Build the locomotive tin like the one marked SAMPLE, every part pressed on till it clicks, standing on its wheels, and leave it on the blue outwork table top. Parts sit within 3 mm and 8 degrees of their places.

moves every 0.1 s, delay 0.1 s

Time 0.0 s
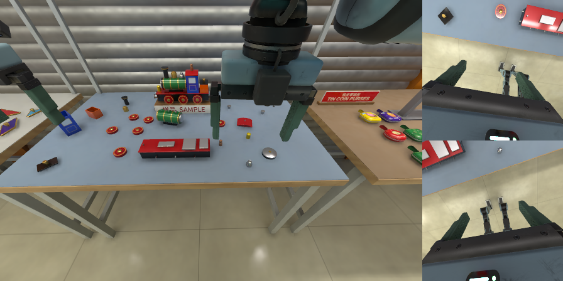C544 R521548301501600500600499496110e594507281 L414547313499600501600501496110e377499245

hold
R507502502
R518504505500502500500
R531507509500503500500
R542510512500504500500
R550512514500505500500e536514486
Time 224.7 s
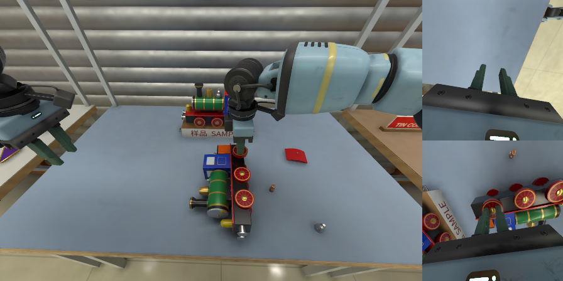C544 R525588330509600499494500400014e586523290 L417571309500600500492500400030e367532254

hold
R501501499
R501503497
R501504497
R501504499
R501504500
R500504500
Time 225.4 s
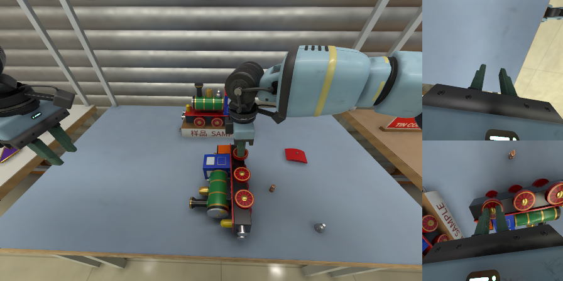C544 R526590329509600499494500400014e587523290 L417571309500600500493500400030e367532254

R500505500
R500505500
hold
hold
hold
R501503500
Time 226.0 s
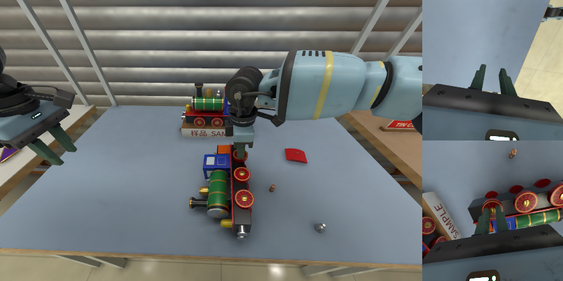C544 R526592329509600499494500400014e587524290 L417571309500600500493500400030e367532254

R501505500
R501506500
R501509500
R501511500
R502514500 L500501501
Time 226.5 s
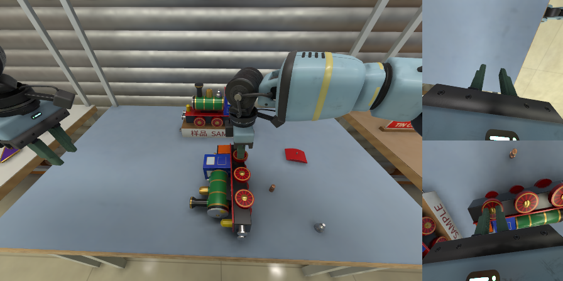C544 R526593330509600500494500400014e587525291 L417571310500600500492500400030e367532255

R502516500
R502518499
hold
R502517499
R501512500
R501506500
R500501500
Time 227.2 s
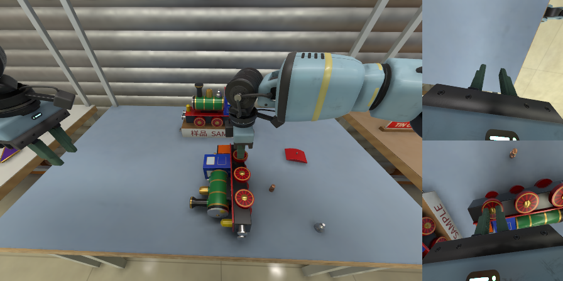C544 R526593330509600499494500400014e587525291 L417571310500600500492500400030e367532255

R500498500
R500497500
hold
hold
hold
hold
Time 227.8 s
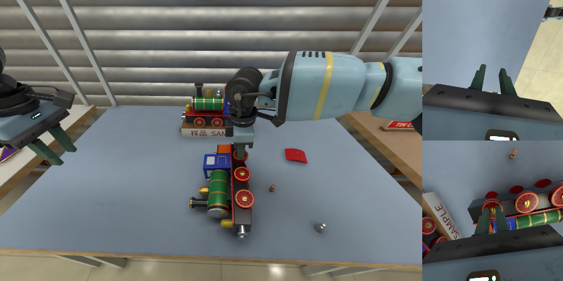C544 R526592330509600500494500400014e587525290 L417571309500600500493500400030e367532254

R500500499499500500516
R500502499
hold
hold
hold
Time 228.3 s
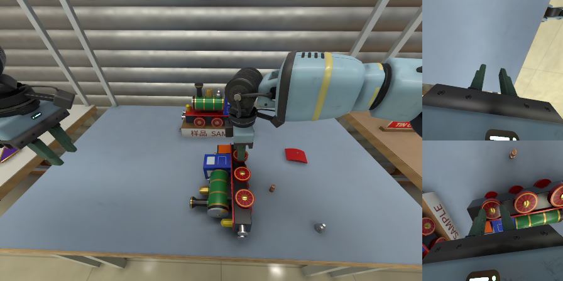C544 R526593329509600499494500400030e587525290 L417571309500600500492500400030e367532254

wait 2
R504492498e504493497 L511503503500500496540
R511483495500500501500e512487493 L525507507499500492500
R526481490 L539510510499500488500
R539484485500500502500 L548513512499500485500
R547485482 L554514514499500483500
